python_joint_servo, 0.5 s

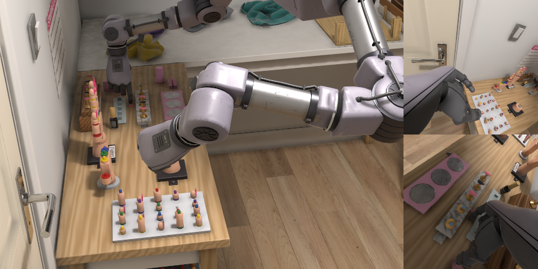R joints 9 39 66 46 -81 -96, 362 -602 36, -9 -49 -87, 15 85 -50, 52, tips 15 1 125, 24 91 126, 5 44 74, -11 40 66, -27 38 59. L joints 3 58 114 95 -67 23, 440 311 310, -29 -67 -69, -96 25 16, 24, tips 15 -20 125, 23 -73 125, 5 -43 74, -11 -40 66, -27 -38 59. Torso joints 617. Base. Camera 675 1431 949, -24 -85 -47, -96 29 -5
right.servo_j([0.154, 0.686, 1.152, 0.811, -1.411, -1.680])
right.gripper.move(0.052)
right.move_thumb(0.015, 0.001, 0.125)
right.move_index(0.024, 0.091, 0.126)
right.move_middle(0.005, 0.044, 0.074)
right.move_ring(-0.011, 0.040, 0.066)
right.move_little(-0.027, 0.038, 0.059)
left.servo_j([0.045, 1.016, 1.987, 1.664, -1.176, 0.402])
left.gripper.move(0.024)
left.move_thumb(0.015, -0.020, 0.125)
left.move_index(0.023, -0.073, 0.125)
left.move_middle(0.005, -0.043, 0.074)
left.move_ring(-0.011, -0.040, 0.066)
left.move_little(-0.027, -0.038, 0.059)
torso.move(0.617)
base.move(0.000, 0.000, 0.000)

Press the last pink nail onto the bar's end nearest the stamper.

right.servo_j([0.129, 0.700, 1.245, 0.819, -1.456, -1.618])
right.gripper.move(0.053)
right.move_index(0.024, 0.094, 0.125)
right.move_ring(-0.012, 0.040, 0.065)
right.move_little(-0.027, 0.037, 0.059)
left.gripper.move(0.023)
left.move_thumb(0.014, -0.019, 0.124)
left.move_little(-0.027, -0.038, 0.060)
